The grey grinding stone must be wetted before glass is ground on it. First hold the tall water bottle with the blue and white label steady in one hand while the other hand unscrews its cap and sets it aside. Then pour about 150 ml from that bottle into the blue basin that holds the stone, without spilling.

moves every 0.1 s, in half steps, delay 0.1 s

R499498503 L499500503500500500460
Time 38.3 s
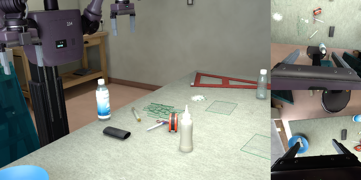C519 R404552470500600500562500579110e343476515 L486536556500600500438500421110e466467632

R500504507501488497500 L498500504500516500460
R502514513503470493500 L498500504500540500460
R505524521505452489500 L496502505500564500500
R506530527507438485500 L493504505500584500460
R507532532505430482500 L492508503498594501464e496498501
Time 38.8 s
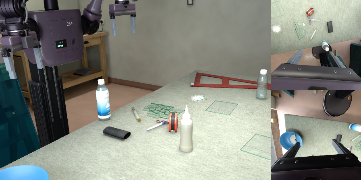C519 R405557473507600505531493595110e338479514 L485537556500600500410500457074e463465633

R508532533502428479500 L489510502498596501500e506502501
R511530534501430477500 L488514503500596500500e512506499
R510530536499430474500 L486516505499598498500e512508497
R512530538498432472500 L483520504500598500500e512508499
R512528538497432471500 L481520504500596500500e511508498
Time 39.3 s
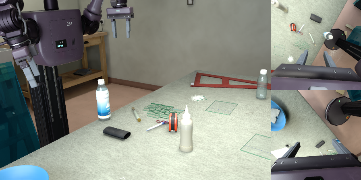C519 R408566481521597515469492595110e330485513 L482541556500600500408500539053e465466634

R513528540493434468500 L479522505500596500500e512506497
R514528541492436467500 L479524505500596500500e509506499
R515526543490436464500 L476526504500596500500
R514526546487436463500 L476526504498598501500e503504498
R514526546484440460500e475528503 L476526504498598501500e505502497
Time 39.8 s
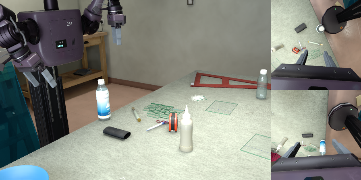C519 R412574492538589526420517558110e320495512 L476548556500600500476500597053e467467635

R517526546483442458500 L476528504500596500500
R518526548481444458500 L475530503499596498500e500502493
R518526548478446454500 L473530504498596501500e503506493
R518526548477448453500 L473530504498596501500e495500493
R518526551474450452500 L476528504499596498500e500502490
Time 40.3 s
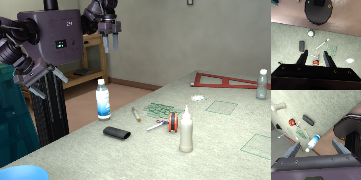C519 R417582504555575537419558504110e313502513 L469556556500600500564500577053e468467634

R518526551472454449500 L475528505500596500500e501504487
R521526551470458445500 L475528505500596500500
R521526551467460445500 L478526503500596500500e497502488
R521524551465464446500 L478524503498598501500e498504487
R522526553464468444500 L478524503498598501500e492500488
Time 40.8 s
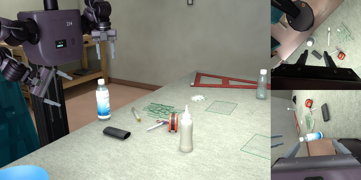C519 R423589518570555545464582456110e313506512 L463564556500600500600500495053e466467632

R522526553463470443500 L479522505500596500500e497502485
R521526551460474442500 L481520504500596500500e494502485
R521528551458478442500 L482520502500596500500e494502487
R521528551458482442500 L485516503500598500500e495502489
R521526551455488441500 L488514503498598501500e490498490
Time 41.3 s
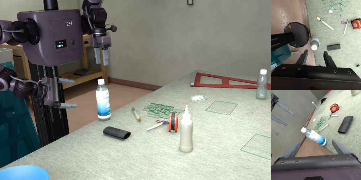C519 R429597532582530549521563426110e315520506 L457570557500600500556500417053e465467629

R522526553455492441500 L491512504498596501500e496500491
R519528552453496442500 L491508504500596500500e496502491
R517526546458500449500 L495504503500586500500e500504493
R513520537465502459500 L497502502500570500500
R507510524476502473500 L498500504500546500500
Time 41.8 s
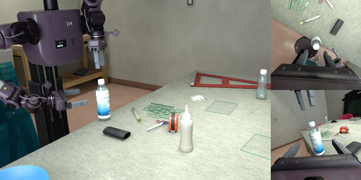C519 R435605545589502546545506411110e319547504 L455573556500600500467500406053e463467628

R502504513
R501500504 L499498503
L499500503500500500500
hold
hold
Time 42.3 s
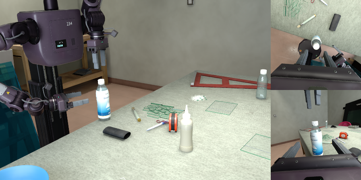C519 R435606546589500545545500411110e319549505 L455573557500600500459500409053e462467628

L499498503
hold
R499496506 L499496506
hold
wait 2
R514512510500500500478 L499506503
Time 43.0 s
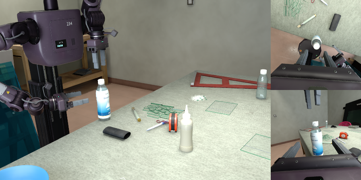C519 R435605547589500545545500411110e319549505 L455573557500600500459500409053e462466628

R531526517 L499512503
R547536526 L499518503
R558540531497500499500 L501522502
R564534534 L501524502
R567526534 L498524501
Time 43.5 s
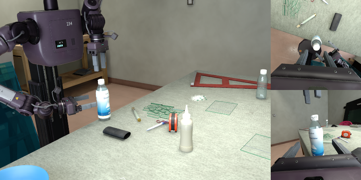C519 R445613552589499545545500411103e324562507 L455577557500600500459500409053e463468626

R560516531 L497524502
R551508528 L499522503
R536502521 L499520503
R525498515 L499514503
R511500509 L499506503
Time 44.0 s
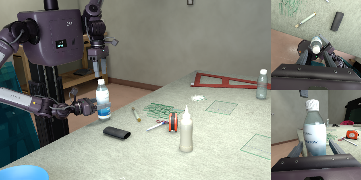C519 R461617559589500545545499411088e335576511 L455584557500600500459500409053e465471622

hold
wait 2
R498498501500500500460
R499498503500500500460 L499500503
R499498503500500500460
hold
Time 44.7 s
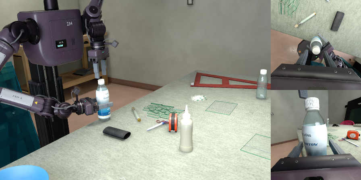C519 R462617560589500545545500411082e336577511 L455585557500600500459500409053e465471621

R499500503500500500469
hold
hold
R499500503 L499498503
L499502503
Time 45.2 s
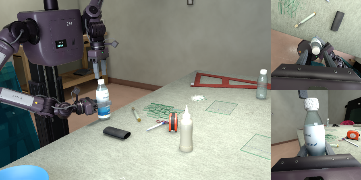C519 R462617560589500545545500411048e336577511 L455585557500600500459500409053e465471621

L499508503
L499518503
L499524503497500499500
L499522503
L499518503
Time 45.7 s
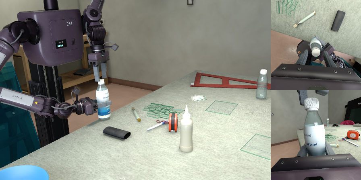C519 R462617560589500545545500411048e336577511 L455589556500600499459499409053e466472620

L499512503
hold
hold
hold
L499500503500500500460
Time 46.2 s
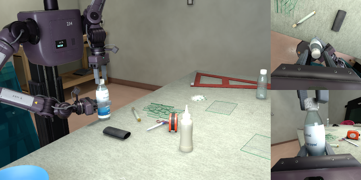C519 R461617560589500545545500411048e336577511 L455591556500600499459499409053e466474618

L499500503500500500460
L499498503500500500460
L499498503
hold
L499500503500500500460
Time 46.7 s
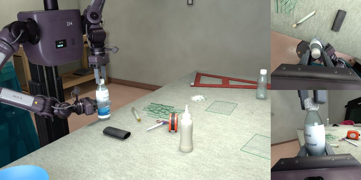C519 R461617560589500545545500411048e336577511 L455591556500600499459499409035e466474618

L499500503500500500470
hold
L499498503500492500500
L501496504501476502500
R499500503498502501500 L501496504501454502500
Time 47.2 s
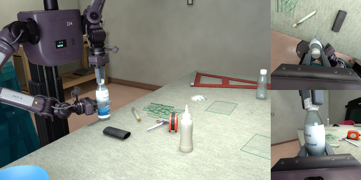C519 R461617560588500547547500412048e336576511 L455591556500600500465500406029e467474618

L499496503500430500500
L499496503500412500500
L499496503500400500500
L499496503500396500500
L499496503500396500500
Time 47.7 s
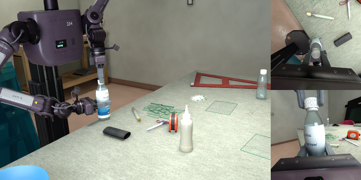C519 R461617560589500545545500411048e335577511 L455591557500600500535500406029e473478618

L499496503500396500500
L499496503500396500500e520522498
L499496503500396500500
L498498501500396500500
L499498503500396500500
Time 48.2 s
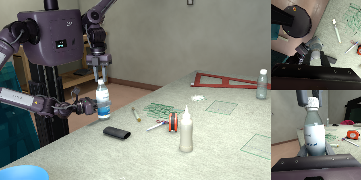C519 R461617560589500545545500411048e335577511 L455591557500600500599500489029e481486618

L499498503500396500500e519522499
L499498503500396500500
L499498503500396500500
L501498502500396500500
L501498502500396500500e513522498
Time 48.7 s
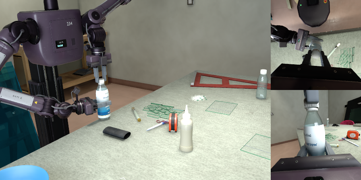C519 R461617560589500545545500411048e335577511 L455591557500600500571500571029e486492618

R499500503 L499498503499396498500
L499500503499396498500
L499500503500396500500e505512497
L501500502500396500500e496498498
L499500503500398500500e499502498
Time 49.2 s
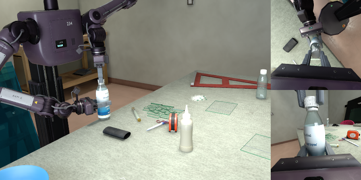C519 R461617560589500545545500411048e335576511 L455591556499600500479500598029e489497618

L499500503502396499500e498498497
L502500503502396499500
L499500503500396500500e497498499
L501500504500396500500e494494499
L501502504502396499500
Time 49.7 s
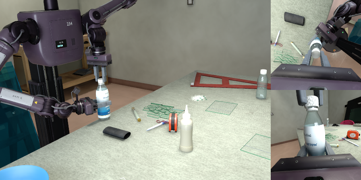C519 R461617560589500545545500411048e335577511 L455591556499600500403499526029e488497618

L499502503500408500500
L499502503500428500500e499500498
L501498504500454500500e490482500
L501490504500480500500
L499486503
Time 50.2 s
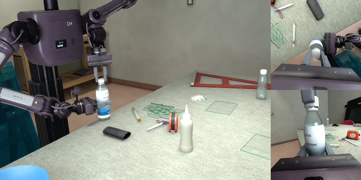C519 R461617560589500545545500411048e335577511 L455590557500600500405500470029e489497618

hold
hold
hold
L502482506499500498500
L509466513
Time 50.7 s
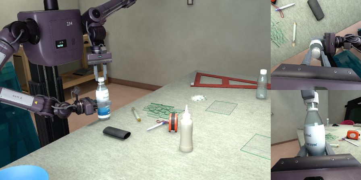C519 R461617560589500545545500411048e335577511 L455589557500600500405500470029e489496619

L528466530
L544476547e510474556
L561488565e510470575
L569500576502500499500e520486586
L574508580e526506587
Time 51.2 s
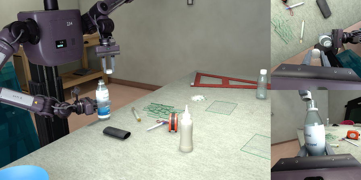C519 R461617560589500545545500411048e335577511 L468583570500600500405500469029e492490637

L576510579e524514588
L573512578e518518587
L573516578e512520584
L571528575e509526576
L568542570e508532568
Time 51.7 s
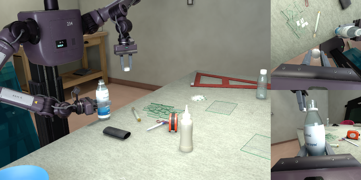C519 R461617560589500545545500411048e335576511 L487586590500600500405500469029e496494658

L555562559e514546549
L541580545
L525596526
L512602514e522564492
R498494501 L503604505e523574487
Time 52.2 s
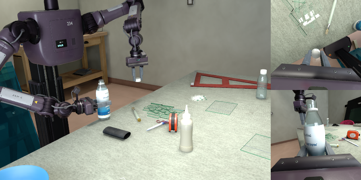C519 R461617560589501545545500411048e335576511 L499611602500600501405501469029e501510668

R498486501 L498604501e520578486
R501472502 L497592499e514574485
R501460502 L497576502e508558487
R498458501 L498556501
R497460499 L497540499
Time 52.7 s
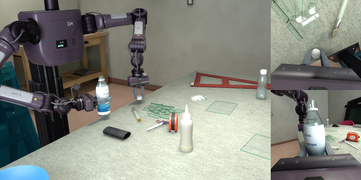C519 R462612560589501545545500411048e334575510 L499633602500600501405501469029e504525666

R498468501 L497526499
R498478501 L497514499
L498506501
hold
hold
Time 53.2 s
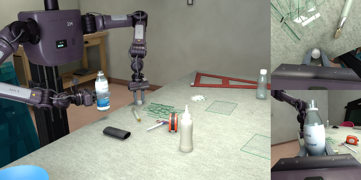C519 R462606560589500545545500411048e333572508 L499639602501600500405501469029e505529664

L498500501
hold
R498498501
hold
hold
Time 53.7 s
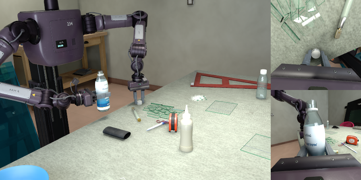C519 R462606560589500545545500411048e333572508 L499639602501600500405501469029e505529664

L498500501500500500527
hold
hold
hold
hold
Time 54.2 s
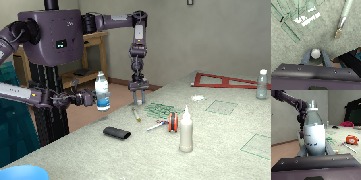C519 R462606560589500545545500411048e333572508 L499639602500600500405500469044e505529664

hold
hold
hold
R494496492 L498486501
R489492476502500499500 L498466501
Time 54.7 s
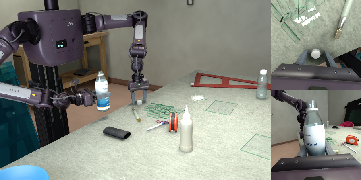C519 R461606559589500545545500411048e333571508 L499638602500600501405501469056e505528664

R481488455502504499500 L499444503
R474484433500510500500 L501428504
R468484415500516500500 L504420509
R465486403502520499500 L511420516e490466531
R463490397506522501500 L517424525e487470538
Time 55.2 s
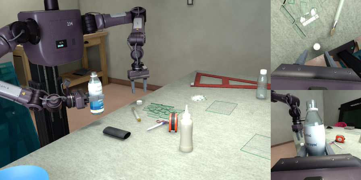C519 R455603542593500537537500407048e327563506 L500621603501600500405501469056e503523670

R464492394512522504500 L524430532e485476545
R464496398519522504500 L527440535
R466496404527520504500 L522452531
R467498409531520506500 L515468521e491486518
R469498417533518506500 L507486510500500500500e496488505
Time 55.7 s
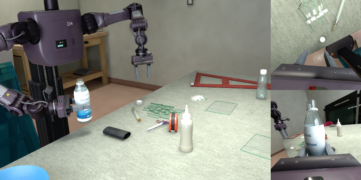C519 R446602514598499518518518403048e320551505 L506604611500600500405500469056e499518681

R472498424534516503500
R475498428533516502500
R475498432533516502500
R475496435534514501500
R475498435534514501500
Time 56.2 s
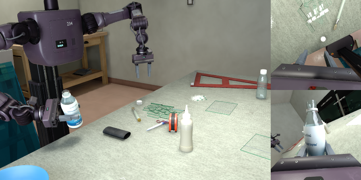C519 R438602493600500503503549413048e318546505 L507604612500600500405500469056e498516682

R475498435534514501500
R475498435533514499500
R475496435534514496500
R474496433534516496500
R474496430534516496500
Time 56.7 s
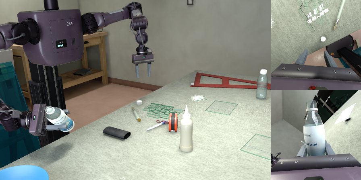C519 R431602472599500488493577437048e317544505 L507604612500600500405500469056e498516682

R471496426533516495500
R468496418532516493500
R467498416528512495500
R468496422524504496500
R474496433517502496500
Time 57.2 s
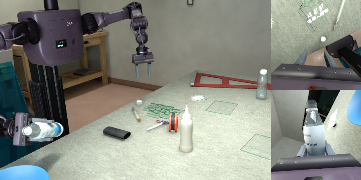C519 R423602452597500478491591460048e318546505 L507604612500600500405500469056e498516682

R478496443511502498500
R481498458
R487494470502500499500
R493494483
R495496493
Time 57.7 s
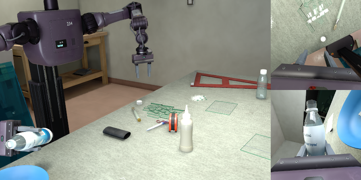C519 R418602439597500477493594467048e319551505 L507604612500600500405500469056e498516682

hold
hold
hold
hold
R501496504
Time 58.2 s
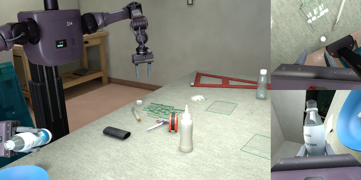C519 R418602438597500477493594467048e320551505 L507604612500600500405500469056e498516682

R501494504
hold
hold
hold
hold
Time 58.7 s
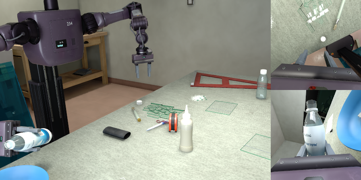C519 R418602438597500477493594467048e320551505 L507604612500600500405500469056e498516682

hold
hold
hold
R499496506513500498500
R499496506524500496500
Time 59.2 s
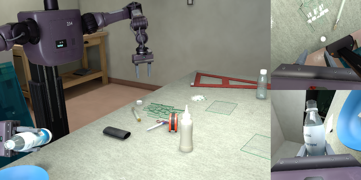C519 R418602438597500477493594468048e320551505 L507604612500600500405500469056e498516682

R499496506523500494500
R501496504521500495500
R499496503517500496500
R499496503512500497500
hold
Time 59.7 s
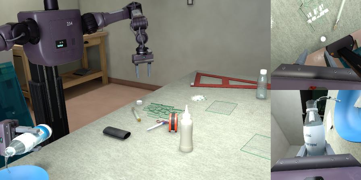C519 R418602439597500477497599488048e319551505 L507604612500600500405500469056e498516682

R498496504503500501500
R498496504502500499500
R499496503502500499500
hold
R499494503502500499500
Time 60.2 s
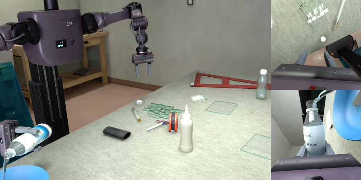C519 R418602439597500477498600491048e319551505 L507604612500600500405500469056e498516682

hold
R501496504503500501500
hold
R499496503502500499500
hold
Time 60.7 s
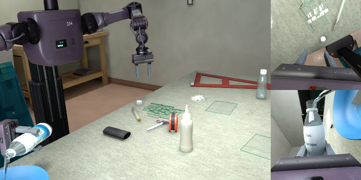C519 R418602439597500477498600493048e319551505 L507604612500600500405500469056e498516682

R498496504502500499500
hold
hold
R499496503503500501500
hold
